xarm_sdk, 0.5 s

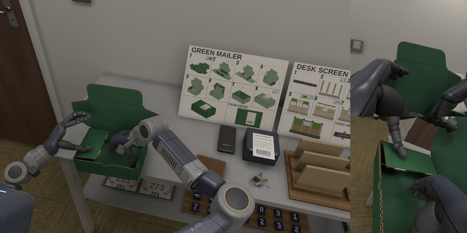R 533 -71 791, -7 6 -100, 55 84 1, 81, tips 15 -1 124, 21 95 126, 4 95 125, -12 95 122, -27 96 107. L 553 44 879, 48 -85 -23, -58 -11 -81, 94, tips 16 5 124, 21 -102 125, 4 -106 125, -13 -107 122, -28 -105 102. Base. Camera -58 -279 1568, 73 4 -68, 12 -99 6
right.set_servo_cartesian([533.4, -70.9, 791.0, 179.3, -5.5, 147.0])
right.set_gripper_position(714)
right.move_thumb(14.7, -0.9, 124.2)
right.move_index(21.1, 94.6, 125.7)
right.move_middle(4.0, 94.9, 125.3)
right.move_ring(-12.3, 95.5, 121.6)
right.move_little(-27.5, 95.8, 106.6)
left.set_servo_cartesian([552.6, 44.2, 878.5, -105.7, -32.9, -141.5])
left.set_gripper_position(829)
left.move_thumb(16.1, 4.7, 124.0)
left.move_index(21.1, -101.8, 125.5)
left.move_middle(4.0, -105.9, 125.1)
left.move_ring(-12.7, -106.5, 121.8)
left.move_little(-28.0, -104.5, 102.1)
base.move(0.0, 0.0, 0.0)

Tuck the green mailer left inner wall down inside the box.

right.set_servo_cartesian([530.3, -51.6, 849.8, 174.2, -7.7, 158.9])
right.set_gripper_position(804)
right.move_thumb(14.7, -7.3, 124.2)
right.move_index(21.2, 101.8, 125.3)
right.move_middle(4.0, 102.0, 125.3)
right.move_ring(-12.3, 102.1, 121.7)
right.move_little(-27.7, 100.8, 104.4)
left.set_servo_cartesian([554.8, 46.1, 875.8, -109.3, -36.0, -135.0])
left.set_gripper_position(850)
left.move_thumb(12.2, 6.9, 123.2)
left.move_index(21.2, -105.8, 123.9)
left.move_middle(4.1, -106.1, 125.1)
left.move_ring(-12.6, -106.5, 121.8)
left.move_little(-27.9, -104.7, 102.2)
base.move(0.0, 0.1, 0.0)
